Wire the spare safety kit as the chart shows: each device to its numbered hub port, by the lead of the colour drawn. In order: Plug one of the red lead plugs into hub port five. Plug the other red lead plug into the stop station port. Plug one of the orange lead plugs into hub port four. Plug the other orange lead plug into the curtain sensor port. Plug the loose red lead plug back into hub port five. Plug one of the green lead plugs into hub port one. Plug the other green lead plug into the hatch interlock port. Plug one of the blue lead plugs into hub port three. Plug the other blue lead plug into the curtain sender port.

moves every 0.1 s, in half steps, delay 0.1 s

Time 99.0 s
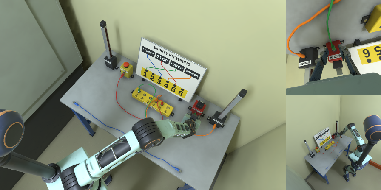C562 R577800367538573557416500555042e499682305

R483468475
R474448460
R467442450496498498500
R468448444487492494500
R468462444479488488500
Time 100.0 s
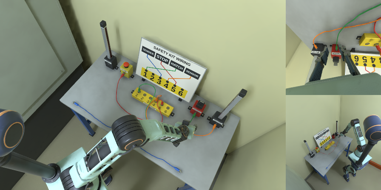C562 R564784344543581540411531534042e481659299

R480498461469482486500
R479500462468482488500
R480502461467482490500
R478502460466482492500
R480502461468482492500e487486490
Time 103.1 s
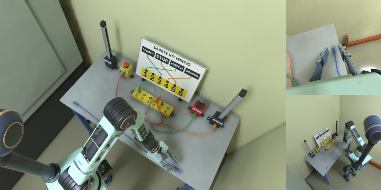C562 R538799293561569460445500416042e475665317

R518536493
R520546494499502502500
R516546494
R509534495
R503520497
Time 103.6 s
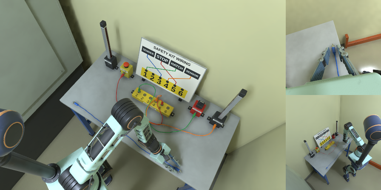C562 R542810291560569459444499417030e483675320

R502510501
hold
R500502500
hold
hold
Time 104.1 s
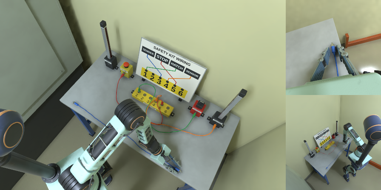C562 R543811291560569460444500417030e483676321

hold
R500500500500500500470
hold
hold
hold
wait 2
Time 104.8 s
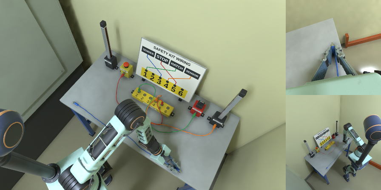C562 R543811291560569460444500417013e483676321

hold
hold
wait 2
R500478500
R499454502503502499500
R494432515514506498500
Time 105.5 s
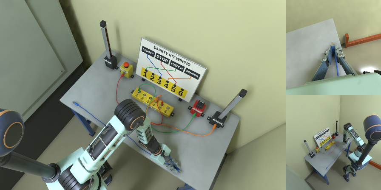C562 R543808291560569460444500417013e481672319

R490420526524510495500
R489412535530514496500
R487412540532514497500
R485418544534516498500
R485430548533516499500
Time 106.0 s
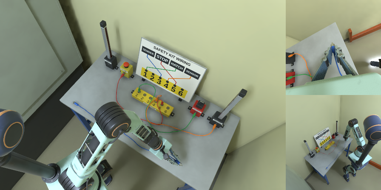C562 R540785300559576472436522427013e465650303

R485444554532516501500
R482456560533518504500
R480472565532520506500
R479484567532520508500
R477490571532518508500
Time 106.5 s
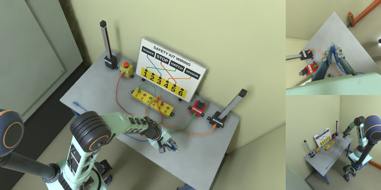C562 R534773316553584487424540449013e456643294

R475492572532518508500
R477492571531520509500
R477492571533518510500
R477492571534518508500
R475490570532518508500
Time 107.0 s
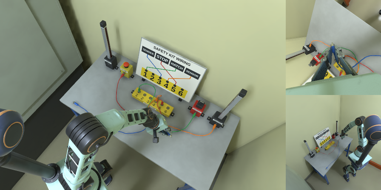C562 R528771335545589504414545477013e454642293

R475492572531518509500
R476492573533520510500
R477492571533520510500
R475492570531518509500
R475490570532518508500
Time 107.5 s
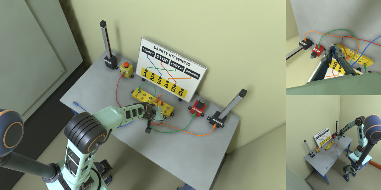C562 R521768355540589522409540507013e453642294

R477490571532518508500
R476490573534518508500
R477492571533520510500
R475496570531520509500
R475502572531518509500
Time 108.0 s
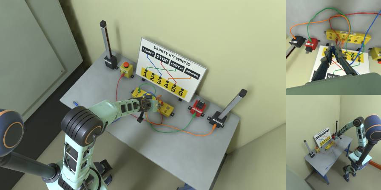C562 R515766375539583541410526535013e448643302

R474522574531518509500
R476544573528516510500
R482564564523512508500
R484576552516508507500
R487572540512506508500
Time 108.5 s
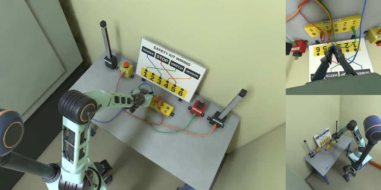C562 R509777394539574554415507552013e443655324

R490560528508504506500e501546553
R493538516505502504500e500532535
R494522508503502503500e501518518
R496510505
R498506504
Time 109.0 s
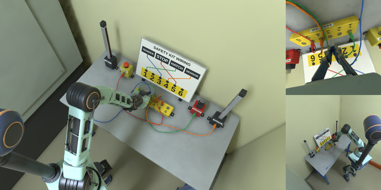C562 R507789400538573557417500555013e443663333

R499502502
hold
hold
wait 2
R505514498504500500500
R511528496507500499500
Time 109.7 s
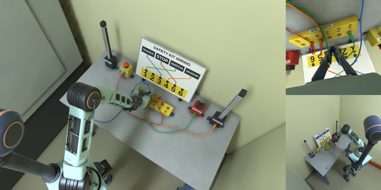C562 R507789400538572558416500555013e443664334

R511532496
R505526498
R501520498
R500520500
R500520500
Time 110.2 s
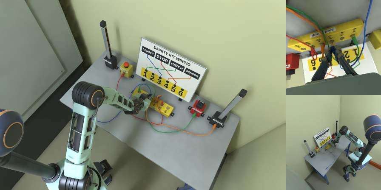C562 R508797399538571559416499555013e445670338

R501520498
R500524500
R500526500
R500524500
hold
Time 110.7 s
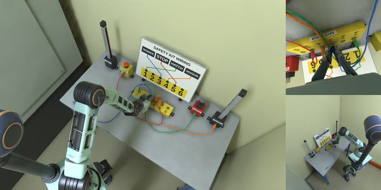C562 R508800399539569561416499555013e445672341

hold
R501506498
R501496498
R499494497
hold
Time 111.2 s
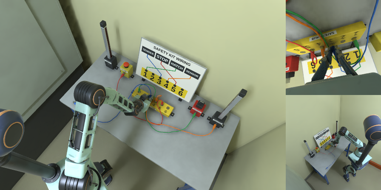C562 R508799399538571560416499555013e446671339

hold
R501496498502500501516
hold
R499496497500500500500
hold
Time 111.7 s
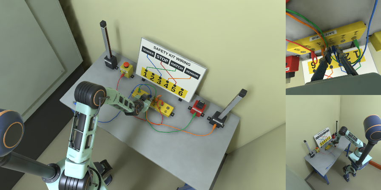C562 R508799399538570560416498555029e446671339

R500500500
hold
hold
R492486488
R484470473
R474452460
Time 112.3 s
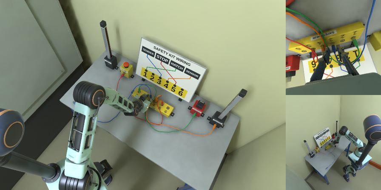C562 R506794395538570560416499555029e444667337

R467442450
R464436447
R461438450498498499500e466440434
R443442461494488499500e466440428
R424448475491480500500e474444421
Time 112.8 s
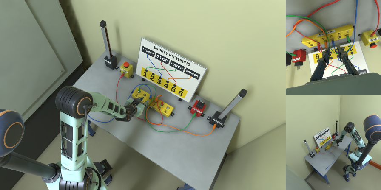C562 R495779383536571560414500551029e436650319

R414460492487472501500e482452422
R406470504484466502500e490464430
R404476510486464502500
R402480509488464501500
R404486510490462502500
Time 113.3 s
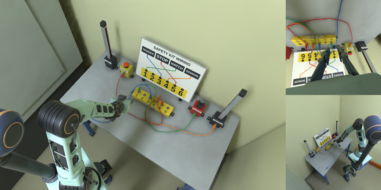C562 R470770383518579559403504524029e433641301

R401492511492460503500
R404498510494462504500
R402502509497462503500
R402504509497460503500
R403506507496460505500
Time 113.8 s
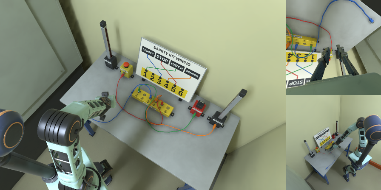C562 R443769386495582557401503487029e437639297

R403512507498462505500e502506521
R403520507500462504500
R402532509503460503500
R405544508502462505500
R409558508504464506500
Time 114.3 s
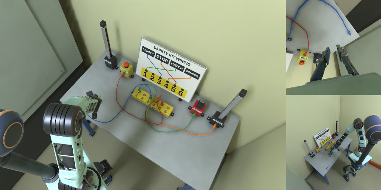C562 R417776388472581551412499453029e437643307

R413566508506466505500
R422570507509470504500
R430570506509474504500e475556581
R441560504506478505500e477552566
R455546504505482504500
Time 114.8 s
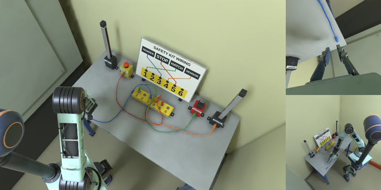C562 R396794390455577546428499431029e432657329

R471530502504488502500
R482518501502494501500
R491508500
R498504499500498500500
hold
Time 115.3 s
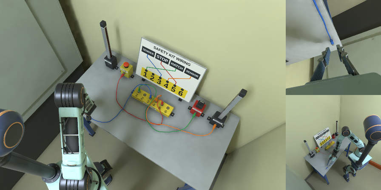C562 R391799390451576544433500426029e431662334

R500500500
hold
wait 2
R491516509
R485532519
R481544522
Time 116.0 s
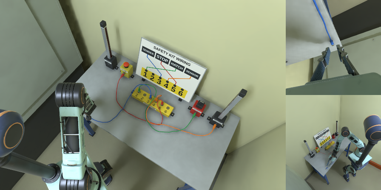C562 R389804393451576544433500426029e430665337

R485544519500502500500
R491534511
R496520505
R499510502
hold
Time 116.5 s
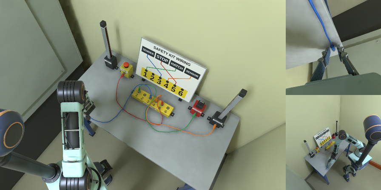C562 R387811395452576544432500426029e428672343

R500502500
hold
hold
hold
R500500500500500500471
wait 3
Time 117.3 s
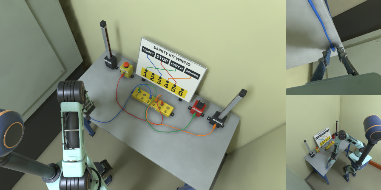C562 R387811395452576544432500426015e427673343

hold
hold
hold
hold
R502480501
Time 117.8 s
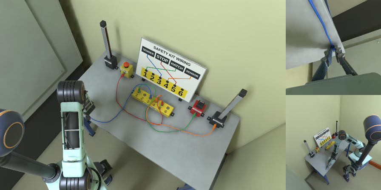C562 R387811395452576544432500426013e427673343

R503462503500502500500
R513456515499514497500
R524462526495524496500
R529466533494530495500
R532470536494534493500
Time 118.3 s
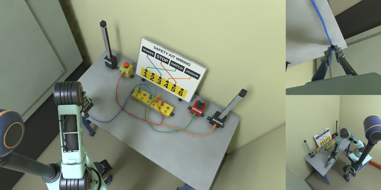C562 R390802399459578548424500435013e427664335

R534472537496536494500
R532472536496536494500
R536472538496536494500
R537476540496536494500
R538482543497536497500
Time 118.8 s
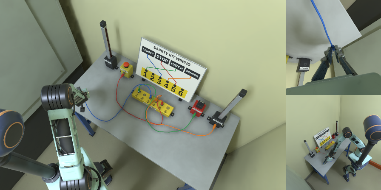C562 R400794409481582554407502464013e418659330

R541484546499536497500
R544490548502534496500
R546494549503534497500
R547498552505536498500
R550502555505536498500
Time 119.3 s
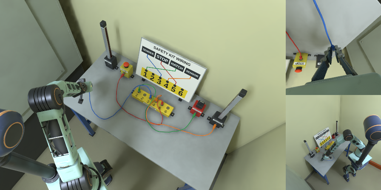C562 R412791422501582557400504497013e407663331

R552506556507536499500
R553510558509536500500
R551510558509534500500
R554510557509534500500
R551510553507532499500
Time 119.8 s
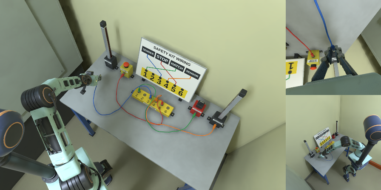C562 R428793439523578558406502534013e395676338

R546510549506530501500
R539508541506526501500
R530506531504520500500
R520504520504512500500
R512502512503508499500
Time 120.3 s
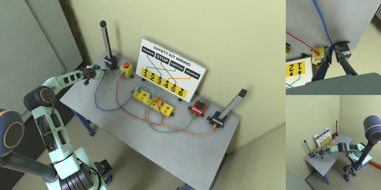C562 R437795449534576555415500553013e391689343

R508502506
R503500503501502498500
R502500501
R500500500
hold
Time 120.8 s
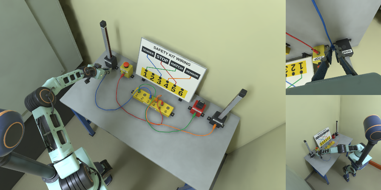C562 R438796450536575555416500555013e390691344

hold
hold
R486508511
R472516525
R463522534
R462522536e498540514
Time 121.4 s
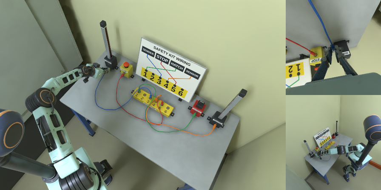C562 R432799456537576554416501555013e388697345

R476516533e507532514
R494508528e511524514
R505502522e515514511
R511500520e517512512
R512500518e516510509
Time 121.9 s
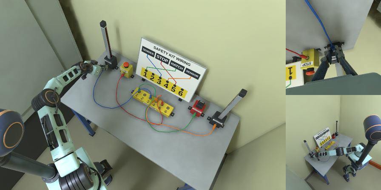C562 R431801462536576554416501555013e391704349

R512500518e515510506
R513500519502500501500
R514500522
R513500519
hold
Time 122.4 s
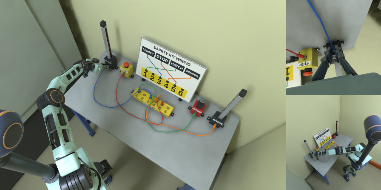C562 R432801464536577553417500555013e394705351

hold
R505500504
R499500497
R498500495
hold
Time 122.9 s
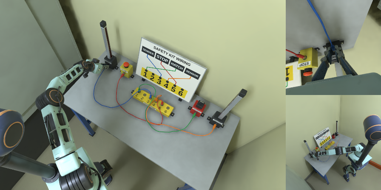C562 R432801464536575555416500555013e393705350

hold
R499500497498500499529
hold
hold
hold
hold
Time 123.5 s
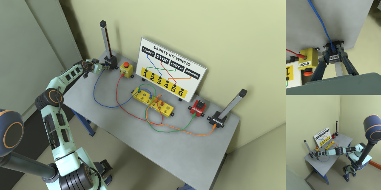C562 R432801464536576555416500555041e392705350

hold
R499496497
R492484488
R486470478
R478452466
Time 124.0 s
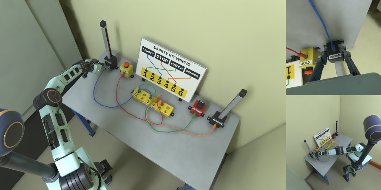C562 R430796460536575555416500555042e390701348

R473440457
R468430453
R467426450
R469422451
R470420454
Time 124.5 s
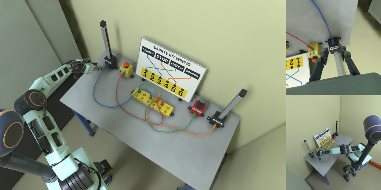C562 R421776447536575555416500554042e382682335

R475428458
R480442467500502500500
R485456476
R489470484
R494486493
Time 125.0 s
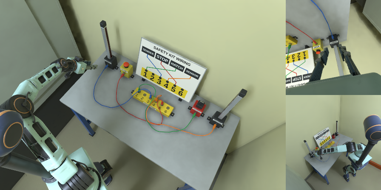C562 R417764440536575555416500555042e380671324

R498496499
R500500500
hold
hold
hold
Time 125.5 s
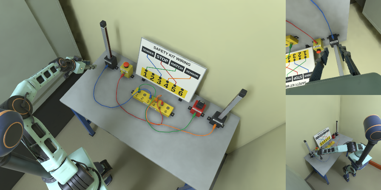C562 R417763440536575555416500555042e379671323

hold
hold
hold
hold
hold
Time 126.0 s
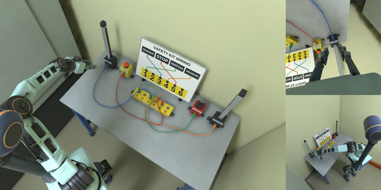C562 R417763440536575555416500555042e379671323

done
